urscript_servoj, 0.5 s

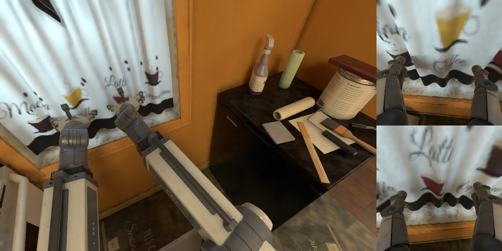R joints -15 100 18 -34 -37 119, 691 -84 954, 93 -10 -35, -7 -99 10, 126, tips 0 -75 146, 12 74 147, -12 74 147. L joints -9 100 7 -25 -34 111, 690 122 949, 93 9 -36, 6 -99 -10, 126, tips 0 75 145, 12 -74 147, -12 -74 147. Torso joints 451. Head -28 46. Camera 28 -42 1424, 62 -32 -72, -47 -88 0
servoj([-0.2657, 1.7490, 0.018, -0.5918, -0.6537, 2.0854]) # right
rq_move(0) # right
set_thumb([0.000, -0.075, 0.146]) # right
set_index([0.012, 0.074, 0.147]) # right
set_middle([-0.012, 0.074, 0.147]) # right
servoj([-0.1595, 1.7437, 0.007, -0.4376, -0.5954, 1.9348]) # left
rq_move(0) # left
set_thumb([0.000, 0.075, 0.145]) # left
set_index([0.012, -0.074, 0.147]) # left
set_middle([-0.012, -0.074, 0.147]) # left
set_torso([0.451])
set_head([-0.4884, 0.8027])

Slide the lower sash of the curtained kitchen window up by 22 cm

set_torso([0.407])
